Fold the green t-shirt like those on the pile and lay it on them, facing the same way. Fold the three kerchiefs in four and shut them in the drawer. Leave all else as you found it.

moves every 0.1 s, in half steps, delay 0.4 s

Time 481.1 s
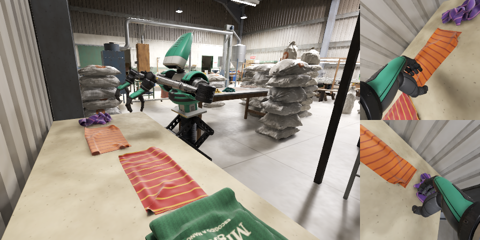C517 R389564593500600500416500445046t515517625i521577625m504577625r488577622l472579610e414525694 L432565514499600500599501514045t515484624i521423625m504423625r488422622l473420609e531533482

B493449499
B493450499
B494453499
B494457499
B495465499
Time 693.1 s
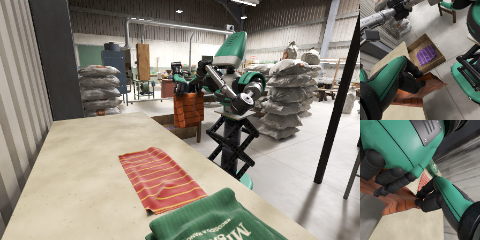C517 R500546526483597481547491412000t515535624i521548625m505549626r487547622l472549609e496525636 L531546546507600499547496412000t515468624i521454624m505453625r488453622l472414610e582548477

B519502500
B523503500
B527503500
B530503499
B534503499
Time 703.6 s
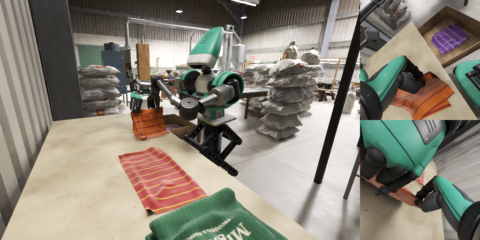C517 R430573529488595471547480414000t515535624i521548625m505549626r487547622l472549609e457540637 L460574549512599489547485413000t515468624i521454624m505453625r488453622l472414610e510553469

R485532528 L487532529e492502521
R485532528 L487532529e490492515
R485532528 L486530527e489484513
R485532528 L486530527e488482515
R486530527 L487532529e489482517
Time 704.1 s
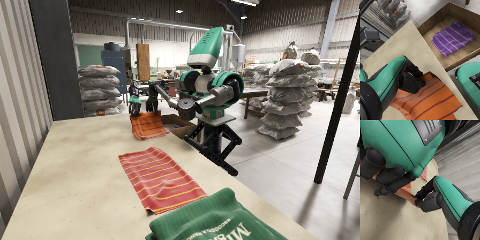C517 R425582537488595471547480414000t515535624i521548625m505549626r487547622l472549609e460542642 L455582557512599489547485413000t515468624i521454624m505453625r488453622l472414610e507556476

R485530528 L485532528e488482519
R486530527 L488528525e488480519
R487526523 L489524524e489482517
R491520518 L491518518e492486514
R493514512 L493514512e494490511
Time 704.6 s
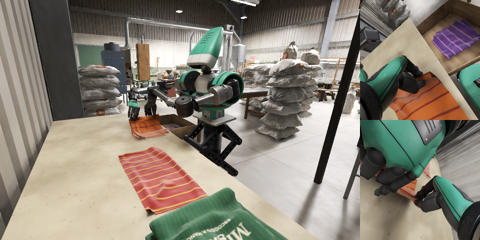C517 R421591545488595471547480414000t515535624i521548625m505549626r487547622l472549609e463543645 L451591565512599489547485413000t515468624i521454624m505453626r488453622l472414610e504552481

R495506507 L495506507
L499502502
hold
hold
hold
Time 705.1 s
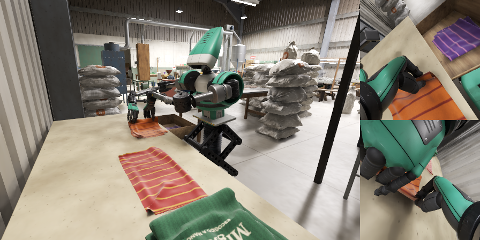C517 R418598551488595471547480414000t515535624i521548625m505549626r487547622l472549609e464544646 L448598570512599489547485413000t515468624i521454624m505453626r488453622l472414610e502547486

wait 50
R499502504 L498502506
R495504509 L496504511
R492506514 L494506515
R491508518 L492508516
R491512518 L491512518
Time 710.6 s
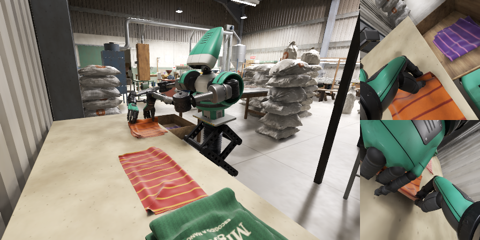C517 R418598551488595471547480414000t515535624i521548625m505549626r487547622l472549609e464544646 L448598570512599489547485413000t515468624i521454624m505453626r488453622l472414610e502547486

R491514518 L493514519
R492514516502500501500 L492514516501500503500
R493514512 L493514512
R495514509502500501500 L496514509502500501500
R498512506502500501500 L498510506502500501500
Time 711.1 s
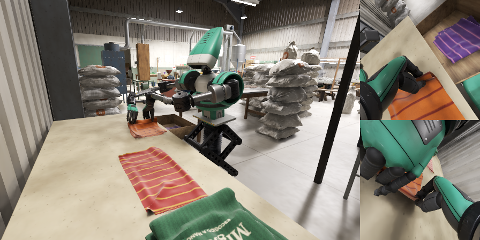C517 R416601556488595471547480414000t515535624i521548625m505549626r487547622l472549609e465545647 L446601575512599489547485413000t515468624i521454624m505453626r488453622l472414610e501548492

R499506504501500503500 L499506504
hold
hold
hold
hold
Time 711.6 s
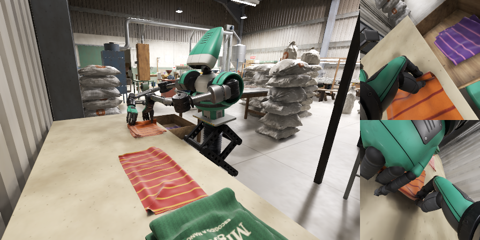C517 R414604558487595473547482414000t515535624i521548625m505549626r487547622l472549609e465545647 L444604578511599491547486413000t515468624i521454624m505453626r488453622l472414610e501550494

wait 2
R500498500t505536483i497482491m500490494r500502500l500502500 L499498502t505466484i498516491m500508494r500498500l500502500
R499498502t502518493i499502500m499504498r499512501l498511501 Lt502483494i500500498m499495498r499489501l500505500
R499498504t501495499i500516501m500521501r499521501l499523501 L499498504t501503499i500482501m500483500r499479500l500508500
R498498506t500486500i500522500m500521500r499521500l500523500 L499498504t501512501i500477501m501481501r500478500l500505500
R498498506t500479501i500521499m501517499r501514499l502514499 L499498504t500517502i499478500m502484500r501486499l500505500
R499498504t499487501i500512499r501507499l501506499 L499498504t500511502i500488500m501489500r501493499l501503499
R497500503t500496501i500504500m501503500r501503500 L498498506i500496500
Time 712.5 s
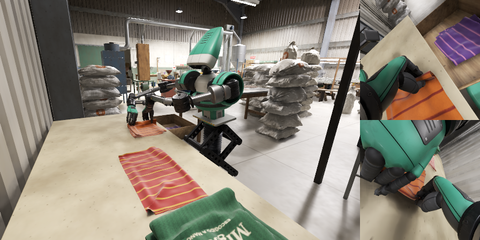C517 R414604558487595473547482414000t515537624i521552626m503552625r487554622l471555610e465545647 L444604578511599491547487413001t515465623i521450625m503448625r487446623l472418610e501550495

R497500503
R499498504t500501500 L499498504i500501500
Ri500499500 L499498504
R499498504 L499498504
R499498504 L499500504
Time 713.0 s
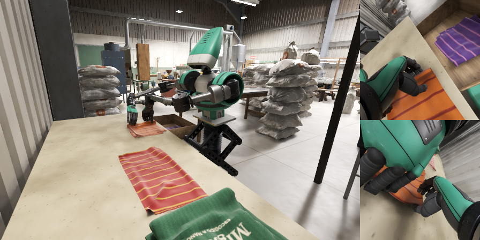C517 R413604560487595473547482414038t515520624i521573625m504573625r487573622l472575610e465545647 L444604579511599491547487413037t515479625i521427625m504428625r488427621l473425609e501550497

hold
hold
L500498500
hold
hold
